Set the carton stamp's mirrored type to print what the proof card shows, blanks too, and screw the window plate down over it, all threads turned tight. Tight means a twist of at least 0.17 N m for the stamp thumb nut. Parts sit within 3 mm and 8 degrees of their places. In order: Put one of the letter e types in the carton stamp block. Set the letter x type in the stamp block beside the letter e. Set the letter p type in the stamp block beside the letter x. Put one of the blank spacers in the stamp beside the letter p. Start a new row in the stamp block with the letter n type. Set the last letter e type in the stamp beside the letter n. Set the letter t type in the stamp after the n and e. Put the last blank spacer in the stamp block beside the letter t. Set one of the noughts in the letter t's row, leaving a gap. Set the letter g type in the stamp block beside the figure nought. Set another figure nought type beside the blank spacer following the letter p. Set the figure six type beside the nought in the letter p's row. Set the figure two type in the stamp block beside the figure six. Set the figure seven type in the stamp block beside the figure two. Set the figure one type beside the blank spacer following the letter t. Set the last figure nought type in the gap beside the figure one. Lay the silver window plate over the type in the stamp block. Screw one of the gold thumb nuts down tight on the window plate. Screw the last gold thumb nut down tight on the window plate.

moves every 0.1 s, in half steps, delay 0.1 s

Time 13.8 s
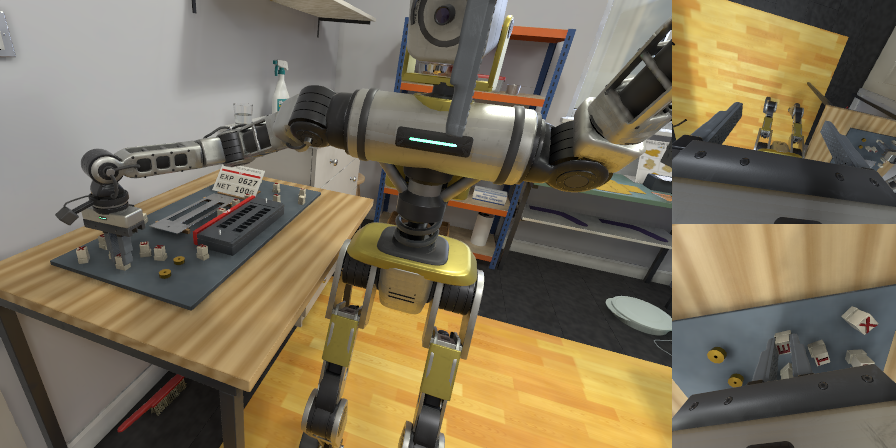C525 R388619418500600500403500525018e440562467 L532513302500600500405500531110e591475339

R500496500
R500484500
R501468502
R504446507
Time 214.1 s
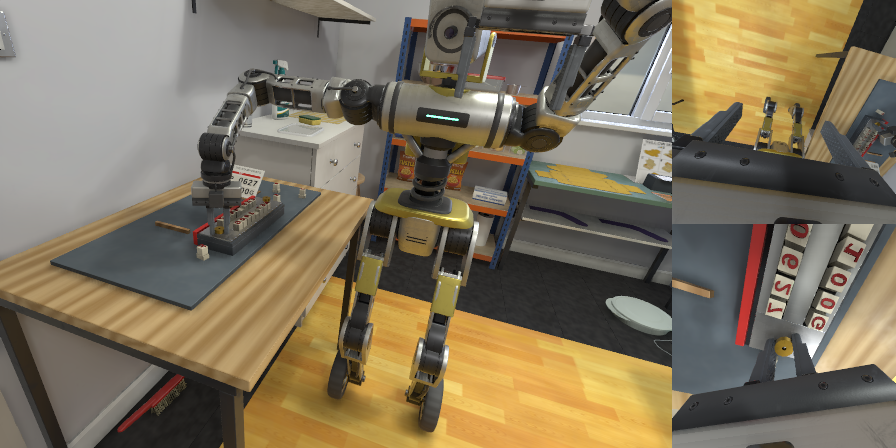C525 R433612448500600500598500522023e443530515 L555513373500600500405500531110e614475410

R500500500500452500500
R500500500500426500500
R500500500500406500500
R500500500500398500500
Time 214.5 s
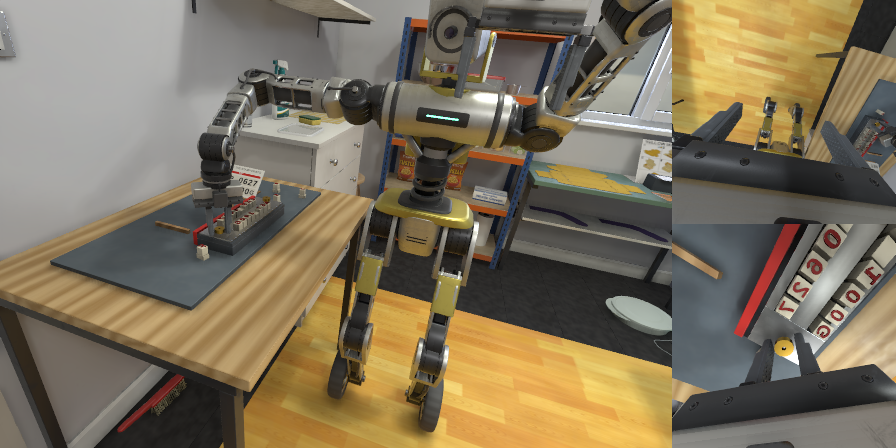C525 R433612448500600500585500553030e443530515 L555513373500600500405500531110e614475410

R500500500500396500500
R500500500500394500500
R500500500500394500500
R500500500500396500500
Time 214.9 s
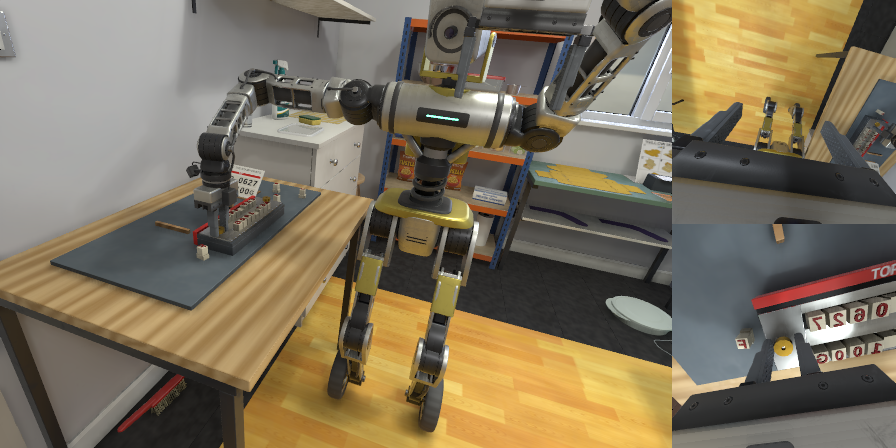C525 R433612448500600500522500597030e442530515 L555513373500600500405500531110e614475410

R500500500500396500500
R500500500500394500500
R500500500500394500500
R500500500498396501500
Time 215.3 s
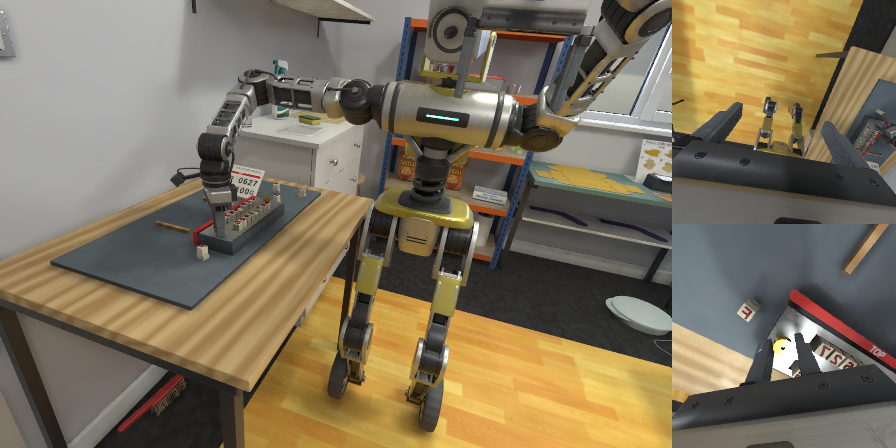C525 R433612448500600500446500584030e442530515 L555513373500600500405500531110e614475410

R500500500498396501500
R500500500500396500500
R500500500500394500500
R500500500500394500500
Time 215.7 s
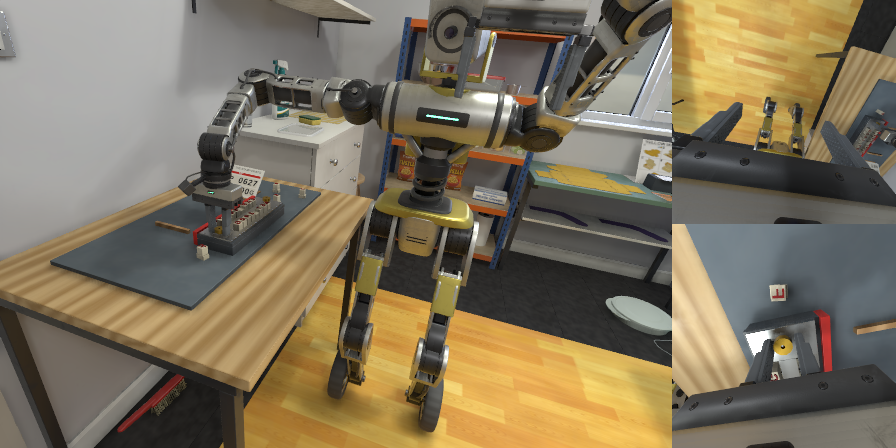C525 R433612448500600500402500521030e442530515 L555513373500600500405500531110e614475410

R500498500500396500500
R500500500500396500500
R500500500500396500500
R500500500500396500500
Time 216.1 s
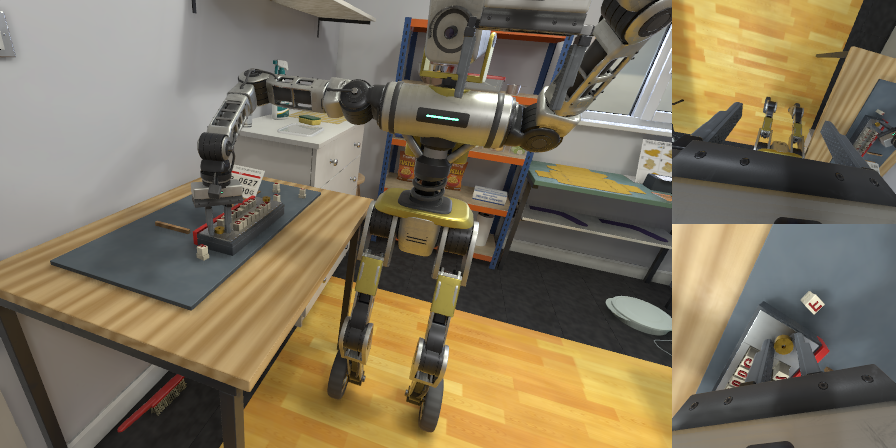C525 R433612448500600500417500444030e442530515 L555513373500600500405500531110e614475410

R500500500500398500500
R500500500500416500500
R500500500500444500490
R500500500500490500500
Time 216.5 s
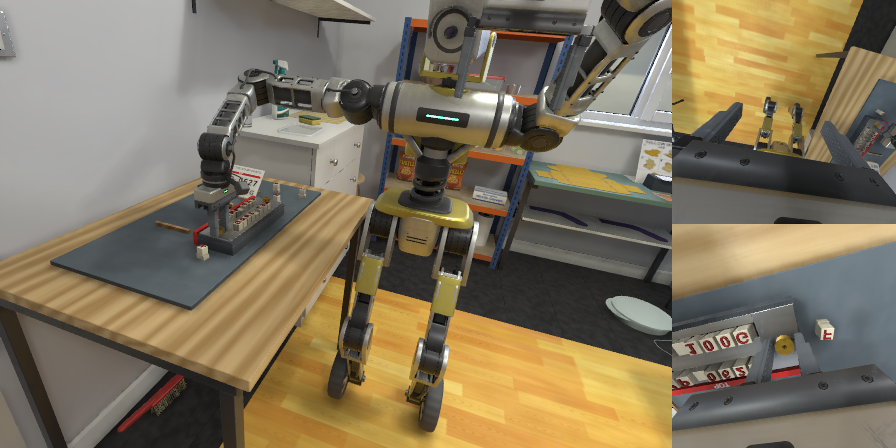C525 R433612448500600500475500403030e442530515 L555513373500600500405500531110e614475410

R499500503500536500500
R499500503500572500500
R499500503500594500500
R498500501500604500500
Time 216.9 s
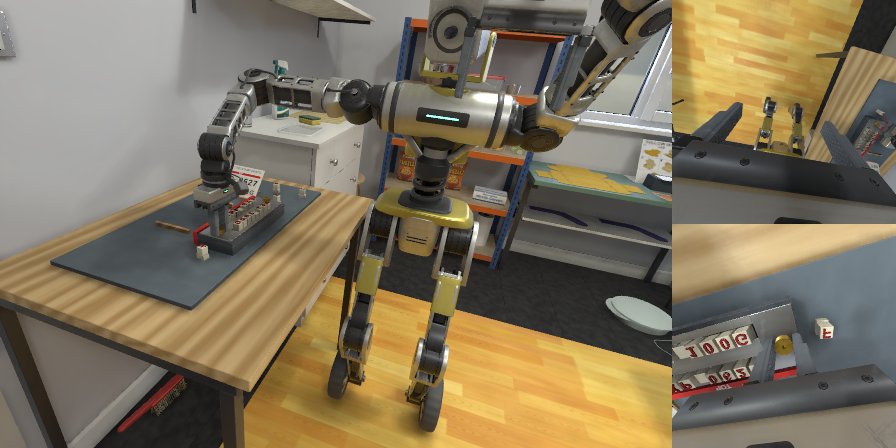C525 R433612448500600500458500409024e442530515 L555513373500600500405500531110e614475410

R498500501502608499500
R498500501502608499500
R498500501500606500500
R498500501500604500500
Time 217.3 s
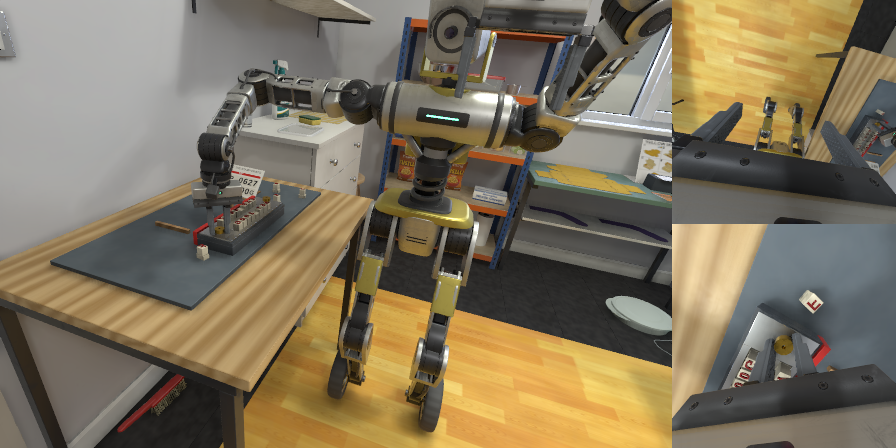C525 R433612448500600500406500467024e442530514 L555513373500600500405500531110e614475410

R498500501501606502500
R498500501501606502500
R498500501500606500500
R498500501500604500500
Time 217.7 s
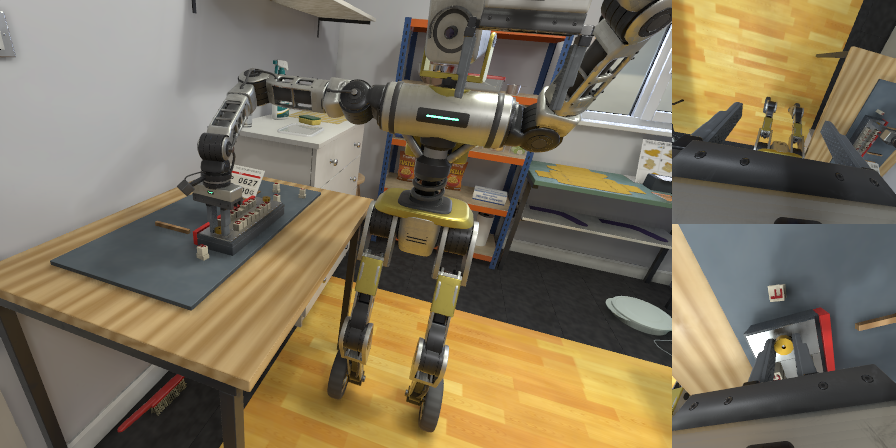C525 R433612448500600500406500535024e442530514 L555513373500600500405500531110e614475410

R498500501500604500500
R498500501500606500500
R497500502500606500500
R497500502500604500500
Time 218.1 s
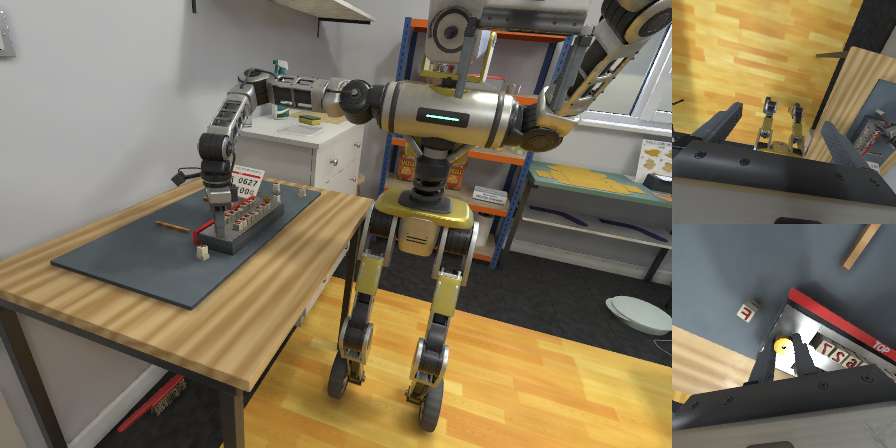C525 R433612448500600500469500595024e442530514 L555513373500600500405500531110e614475410

R497500502501606502500
R497500502503606501500
R497500502502604499500
R497500502500604500500
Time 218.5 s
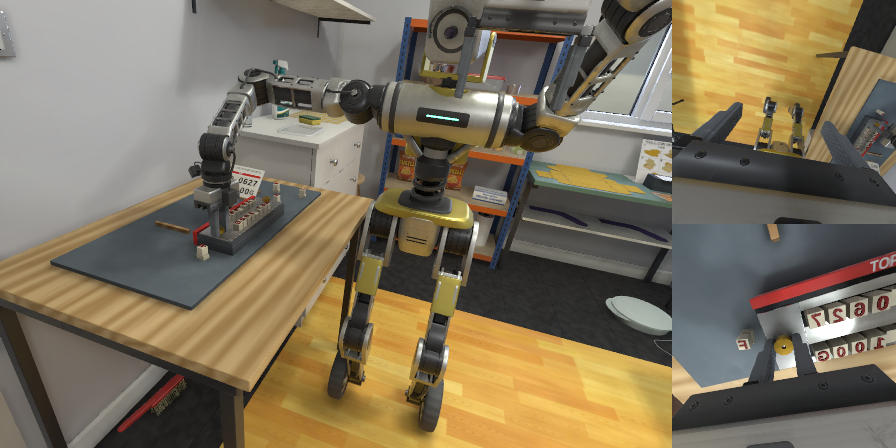C525 R433612448500600500546500589024e442530514 L555513373500600500405500531110e614475410

R497498502501602502500
R498498504501584502500
R498498504500556500510
R498498504500510500506
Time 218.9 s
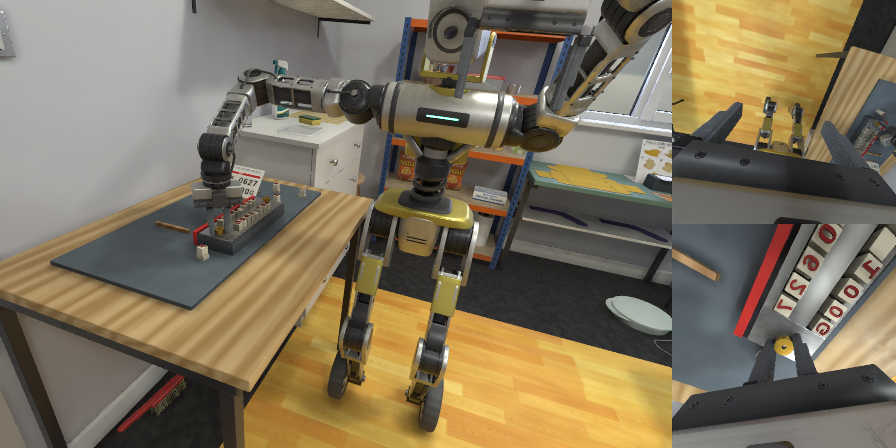C525 R433612448500600500593500536024e442530514 L555513373500600500405500531110e614475410

R499498503500466500500
R502500499500428500500
R501502497500406500500
R499502498500396500500
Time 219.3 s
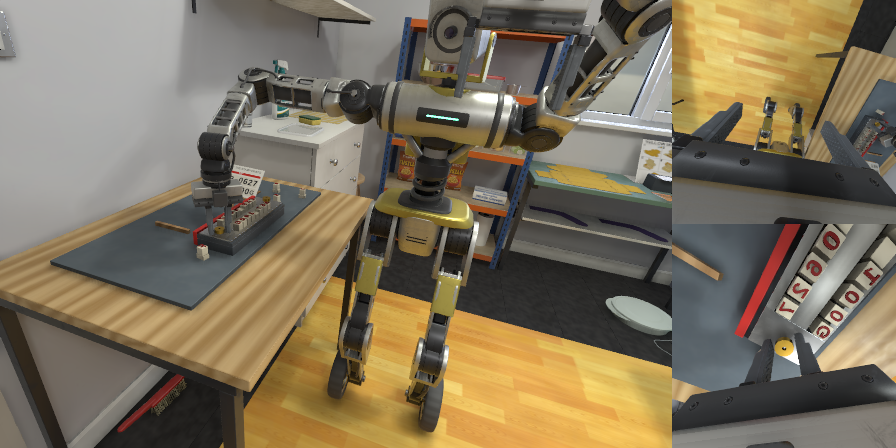C525 R433612449500600500589500545030e442529515 L555513373500600500405500531110e614475410

R500500500500394500500e501508502 Le500500500
R500500500500396500500
R502500499500390500500
R501500502501392502500
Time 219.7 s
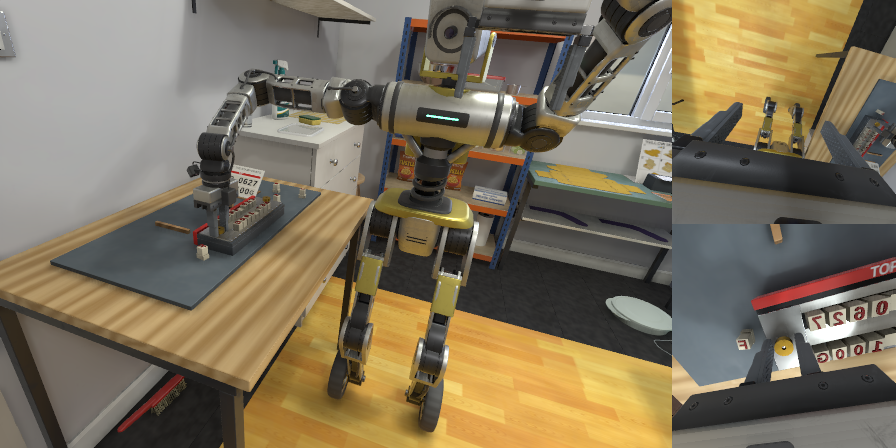C525 R433612448500600499524500597030e442530515 L555513373500600500405500531110e614475410

R500500500500394500500
R500500500500396500500
R500500500500396500500
R500500500500394500500
